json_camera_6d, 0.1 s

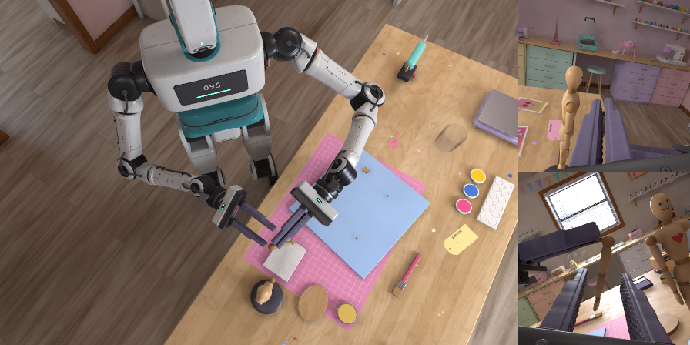R 24 178 960, 78 53 -34, -46 85 27, 44. L 51 183 890, -69 71 -11, -72 -70 -4, 4. Base. Camera 1208, -5 -38 -92
{"right": {"position": [0.024, 0.178, 0.960], "rotation": [-0.428, 0.053, -0.902, -0.459, 0.847, 0.267], "gripper": 0.044}, "left": {"position": [0.051, 0.183, 0.890], "rotation": [0.109, -0.054, -0.993, -0.716, -0.697, -0.041], "gripper": 0.004}, "base": [0.000, 0.000, 0.000]}

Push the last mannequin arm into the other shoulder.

{"right": {"position": [0.033, 0.184, 0.956], "rotation": [-0.434, 0.064, -0.899, -0.462, 0.840, 0.283], "gripper": 0.032}, "left": {"position": [0.051, 0.183, 0.890], "rotation": [0.107, -0.052, -0.993, -0.715, -0.698, -0.041], "gripper": 0.000}, "base": [0.000, 0.000, 0.000]}
